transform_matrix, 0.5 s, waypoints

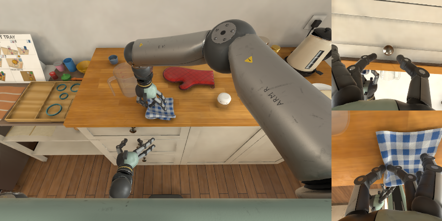R 574 87 946, 0 -1 -100, 1 -100 1, 0, tips 0 -11 145, 23 81 144, 0 7 146, -23 81 144. L 425 165 850, 94 0 -35, 0 100 -1, 46, tips 0 33 145, 23 -103 129, 0 -31 147, -23 -102 129. Base. Head 0 55. Camera 127 3 1541, 57 0 -82, 0 -100 0
right matrix: 1.000 0.007 0.002 0.574 0.007 -1.000 -0.005 0.087 0.002 0.005 -1.000 0.946; gripper: 0.000; thumb: 0.000 -0.011 0.145; index: 0.023 0.081 0.144; middle: 0.000 0.007 0.146; ring: -0.023 0.081 0.144
left matrix: -0.350 -0.004 0.937 0.425 -0.007 1.000 0.001 0.165 -0.937 -0.006 -0.350 0.850; gripper: 0.046; thumb: 0.000 0.033 0.145; index: 0.023 -0.103 0.129; middle: 0.000 -0.031 0.147; ring: -0.023 -0.102 0.129
base: 0.000 0.000 0.000
head: 0.002 0.960

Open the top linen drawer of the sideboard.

right matrix: 1.000 0.008 0.005 0.574 0.008 -1.000 -0.004 0.087 0.005 0.004 -1.000 0.946; gripper: 0.029; thumb: 0.000 -0.025 0.145; index: 0.023 0.102 0.130; middle: 0.000 0.022 0.147; ring: -0.023 0.103 0.129
left matrix: -0.349 -0.004 0.937 0.425 -0.006 1.000 0.002 0.165 -0.937 -0.005 -0.349 0.850; thumb: 0.000 0.032 0.145; index: 0.023 -0.102 0.129; middle: 0.000 -0.031 0.146
